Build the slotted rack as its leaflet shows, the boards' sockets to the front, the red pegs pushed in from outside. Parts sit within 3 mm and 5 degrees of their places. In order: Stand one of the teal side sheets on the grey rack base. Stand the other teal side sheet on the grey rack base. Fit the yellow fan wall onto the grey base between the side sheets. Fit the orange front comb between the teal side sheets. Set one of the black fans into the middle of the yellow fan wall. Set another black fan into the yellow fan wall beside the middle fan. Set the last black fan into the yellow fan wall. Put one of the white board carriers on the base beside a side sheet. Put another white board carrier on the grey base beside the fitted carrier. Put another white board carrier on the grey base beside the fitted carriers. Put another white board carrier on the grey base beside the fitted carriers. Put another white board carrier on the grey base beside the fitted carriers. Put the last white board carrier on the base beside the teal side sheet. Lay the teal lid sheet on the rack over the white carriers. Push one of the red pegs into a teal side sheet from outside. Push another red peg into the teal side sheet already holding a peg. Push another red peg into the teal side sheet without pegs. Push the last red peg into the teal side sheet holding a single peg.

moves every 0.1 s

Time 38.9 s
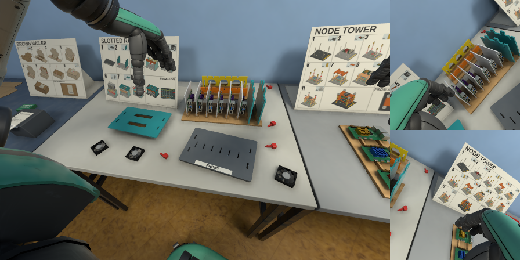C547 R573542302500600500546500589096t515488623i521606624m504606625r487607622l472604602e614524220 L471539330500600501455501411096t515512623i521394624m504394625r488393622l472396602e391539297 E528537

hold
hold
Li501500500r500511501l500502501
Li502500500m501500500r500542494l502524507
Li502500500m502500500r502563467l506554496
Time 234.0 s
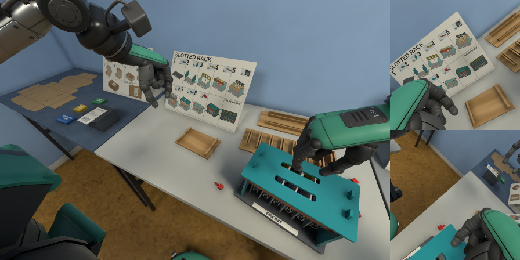C544 R548569290500600499403500524015t515525624i515568625m506543574r490540566l479539560e616541220 L469548333502600497451499413019t515477624i515429625m507457574r490460566l479461560e382531285 E528537

R458522520501468500500 L459483517502497501500
R459522520500468500500 L468487514501498501500
R458522519500468500500 L478490510
R458523519501467500500 L487494506500499501500
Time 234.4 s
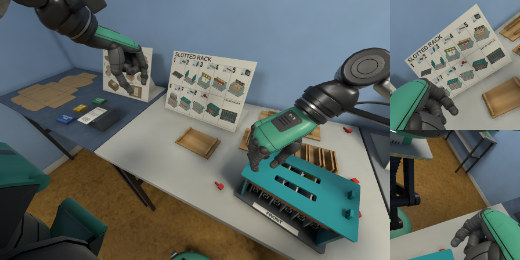C544 R531578298500600499402500478015t515526624i515568625m506543574r490540566l479539560e604545244 L455542339501600499454500411019t515477624i515429625m507457574r490460566l479461560e379530277 E528537

R458525520501467500500e454507548 L494497502
R461531519501470500500e452507541
R468543515501475500500e456513530 L500500500
R477551510501482501500e465518519 L500500500
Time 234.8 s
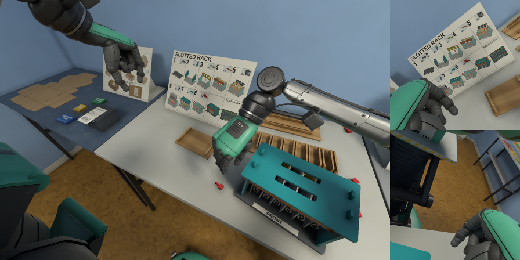C544 R515591305500600500420500440015t515526624i515568625m506543574r490540566l479539560e585549261 L454541340500600499455499411019t515477624i515429625m507457574r490460566l479461560e379530277 E528537

R487550505501490501500
R495540502501496500500
R499528501
R500517500
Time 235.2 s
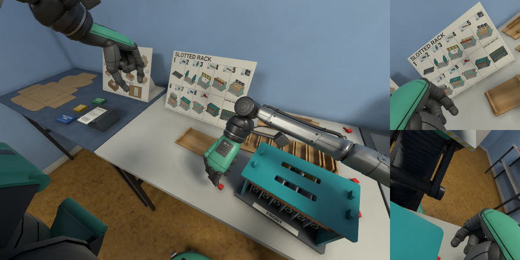C544 R511608307500600500427500432015t515526624i515568625m506543574r490540566l479539560e578556263 L454541340500600499455499411019t515477624i515429625m507457574r490460566l479461560e379530277 E528537

hold
R500502500
hold
hold
R502509499
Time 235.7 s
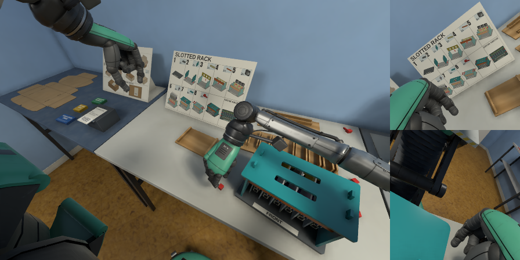C544 R511611307500600500426500432015t515526624i515568625m506543574r490540566l479539560e578557263 L454541340500600499455499411019t515477624i515429625m507457574r490460566l479461560e379530277 E528537

R503518498500499501500
R502521498
R501516499t500502500i499499500
R500510500t500504500i499497500
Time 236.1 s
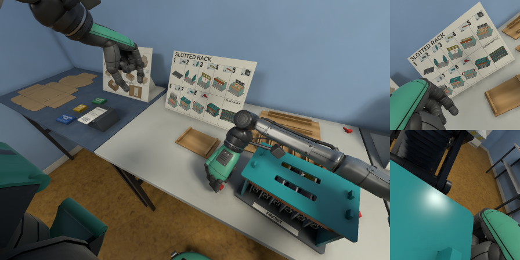C544 R512618306499600500427500432014t515526624i515568625m506543574r490540566l479539560e577561261 L454541340500600499455499411019t515477624i515429625m507457574r490460566l479461560e379530277 E528537

R500505500
Rt500504500i500496500
Rt500503500i500496500
Rt500503500i500496500
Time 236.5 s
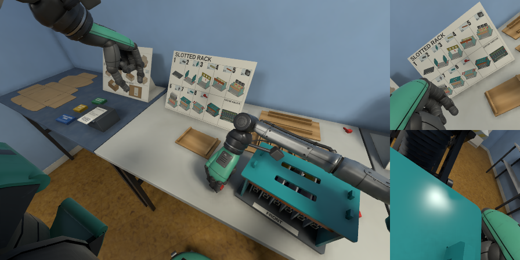C544 R512619307499600500427500432007t515531624i515563625m506543574r490540566l479539560e577561261 L454541340500600499455499411019t515477624i515429625m507457574r490460566l479461560e379530277 E528537

Rt500503500i500496500
R500500500t500503500i500496500
Rt500499500i500499500
Rt501506498i501494498m500500499r500500499l500500499
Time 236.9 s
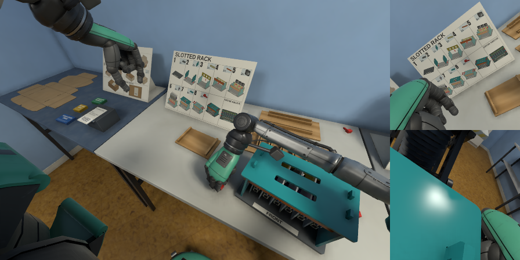C544 R512619307499600500427500432005t515532624i515561626m506543574r490540566l479539560e577561261 L454541340500600499455499411019t515477624i515429625m507457574r490460566l479461560e379530277 E528537

Rt501512496i502488496m500500497r500500497l500500497
R500499500t502517494i503485494
R499492502499504499500t502516495m500500497r500500497l501500497
R499485505499509499500i503485494m500500497r500500497e505491501
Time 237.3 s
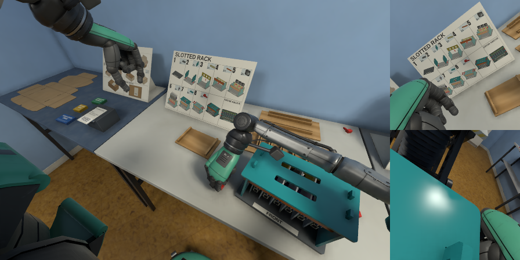C544 R512618307500600500426500433002t515534624i516559625m506543571r490540563l479539557e577561261 L454541340500600499455499411019t515477624i515429625m507457574r490460566l479461560e379530277 E528537

R499483510500518499500i502485495m500500497r500500497l500500498
R500485514500526500500m500500497r500500497l500500498
R500486517500531500500
R500486518500532500500m500500497r500501497l500501498
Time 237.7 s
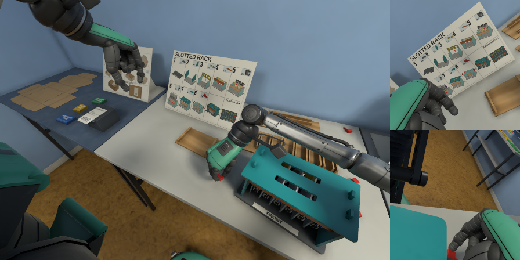C544 R512612312501600499408500461002t515534624i516559625m507544567r490540560l479539554e582559260 L454541340500600499455499411019t515477624i515429625m507457574r490460566l479461560e379530277 E528537

R499485518501533500500e515493492
R499485518501533501500m500500497l500501498e515491493
R499486517500533501500m500501498r499501498e515490493
R500487516500533500500
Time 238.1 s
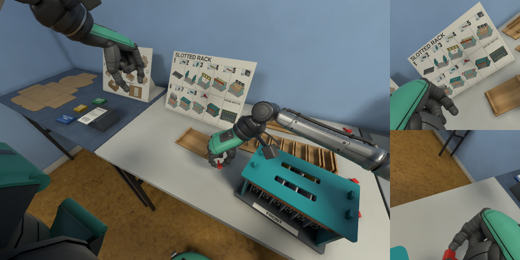C544 R511606320500600499400500506003t515534624i516559625m507544564r490541557l479541552e588556257 L454542340500600499455499411019t515477624i515429625m507457574r490460566l479461560e379530277 E528537

R502485515500533500500
R503485513500533500500m500501499r500502499l500501499
R504486510500533500500
R506486509500533500500
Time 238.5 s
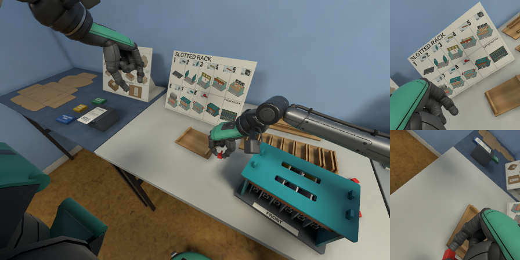C544 R512600325500600500414500550003t515534624i516559625m507545563r490543556l478542551e592550255 L454541340500600499455499411019t515477624i515429625m507457574r490460566l479461560e379530277 E528537

R508486507500534500500
R509486505500534500500
R510485503500533500500
R511485501500533500500e503488499
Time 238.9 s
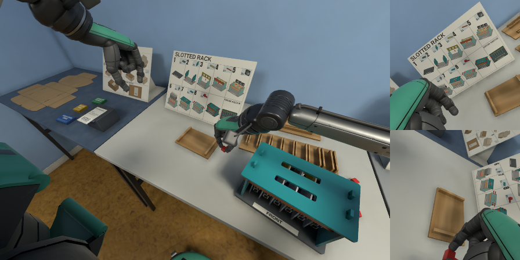C544 R516595327500600500446500584003t515534624i516559625m507545563r490543556l478542551e595545254 L454541340500600499455499411019t515477624i515429625m507457574r490460566l479461560e379530277 E528537

R513485500500534500500e502488500
R514486498500534500500e500490501
R516486496500533500500e499492502
R516486494500533500500e497492504
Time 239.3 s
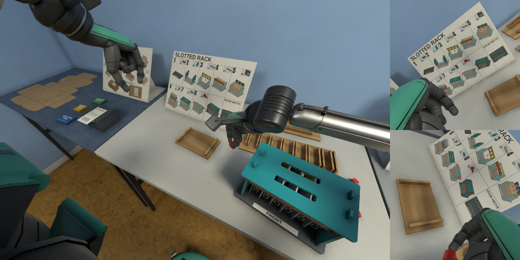C544 R522589327499600501490499599003t515534624i516559625m507545563r490543556l478542551e596541254 L454542340500600499455499411019t515477624i515429625m507457574r490460566l479461560e379530277 E528537

R517486494500533500500e495492505
R517485494500533500500
R516486494499532500500
R515489494499531499500t503515495i502485494
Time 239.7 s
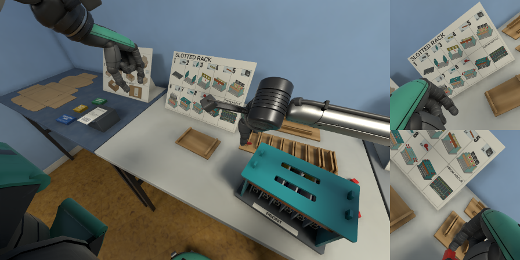C544 R529583325499600502535499594003t515534624i516559625m507545563r490543556l478542551e594539256 L454542340500600499455499411019t515477624i515429625m507457574r490460566l479461560e379530277 E528537

R513494495499527499500
R511500496499521500500
R507509497499513500500e497502503
R503513498e498503502
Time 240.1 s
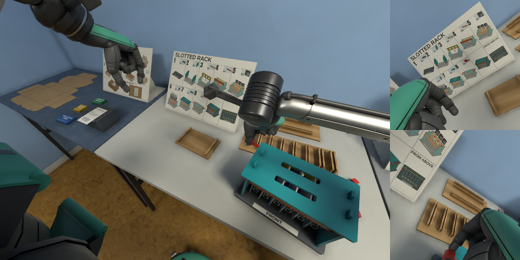C544 R533583323499600501562499579003t516534624i516559625m507545563r490543556l478542551e591539258 L454542340500600499455499411019t515477624i515429625m507457574r490460566l479461560e379530277 E528537

R501510499e499502501
R500504500
hold
hold
hold
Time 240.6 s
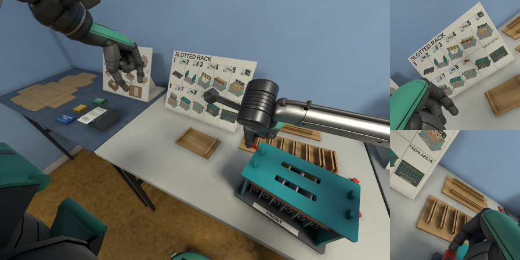C544 R534585323500600501563499578003t516534624i516559625m507545563r490543556l478542551e591539258 L454541340500600499455499411019t515477624i515429625m507457574r490460566l479461560e379530277 E528537

R500502499499501500500
R501504498499502499500
R502504497499502499500
R503503497
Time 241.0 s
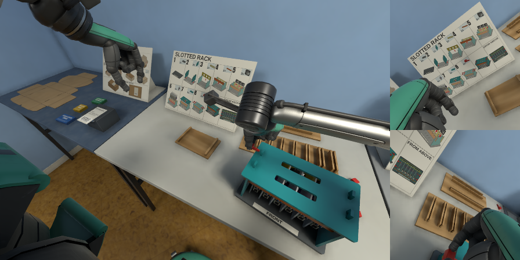C544 R534586322501600500564499577003t516534624i516559625m507545563r490543556l478542551e590540258 L454541340500600499455499411019t515477624i515429625m507457574r490460566l479461560e379530277 E528537

R502502498500501500500
R503501498
R504500497
R505500496
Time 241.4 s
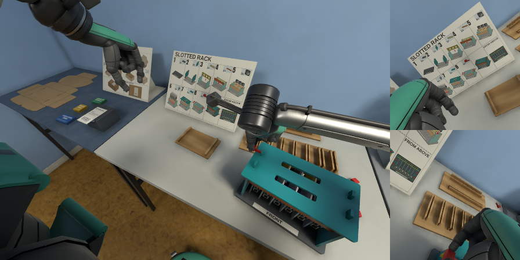C544 R535587321501600500565499576003t516534624i516559625m507545563r490543556l478542551e591540257 L454541340500600499455499411019t515477624i515429625m507457574r490460566l479461560e379530277 E528537

R505500496
R505500496
R504500496
R505500496
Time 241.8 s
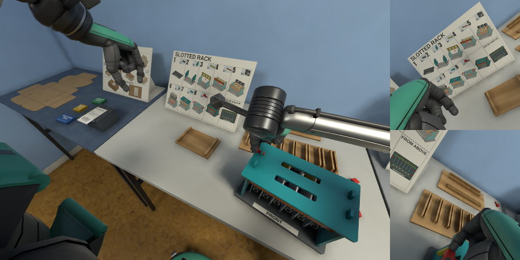C544 R537587320501600500565499576003t516534624i516559625m507545563r490543556l478542551e593540256 L454541340500600499455499411019t515477624i515429625m507457574r490460566l479461560e379530277 E528537

R505500496
R505500496
R503500497
hold
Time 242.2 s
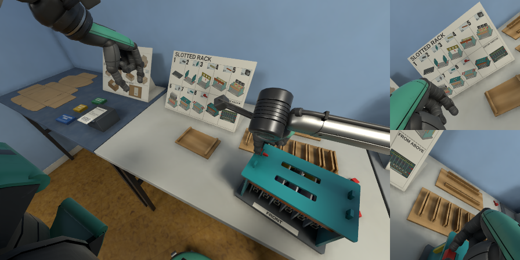C544 R539587318501600500565499576003t516534624i516559625m507545563r490543556l478542551e595541254 L454541340500600499455499411019t515477624i515429625m507457574r490460566l479461560e379530277 E528537

hold
Ri502486495
Rt501507498i501493498
Rt500499500i500501500
hold
Rt500499500i500501500
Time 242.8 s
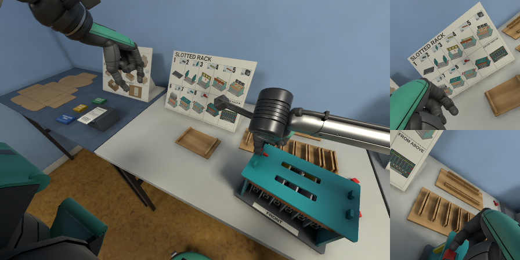C544 R539587318501600500565499576006t516532624i516561625m507545563r490543556l478542551e595540254 L454541340500600499455499411019t515477624i515429625m507457574r490460566l479461560e379530277 E528537

Rt500498500i500502500
Rt500497500i500503500
hold
Rt500498500i499503500m500500503r500499502l500499501
Rm500499506r500498506l501498505
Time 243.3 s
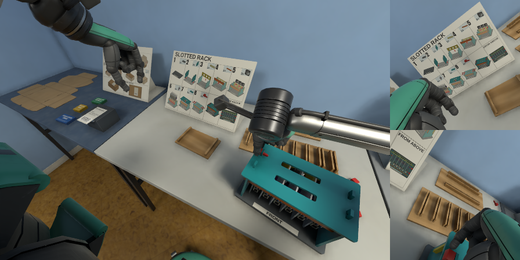C544 R539587318501600500565499576011t515529624i516564625m507545563r490543556l478541551e595540254 L454541340500600499455499411019t515477624i515429625m507457574r490460566l479461560e379530277 E528537

Rm500500505r500499504l500499504
Rt500499500i500501500m500499506r500497504l501499506
Rm499500504r500498504
Rl501499504
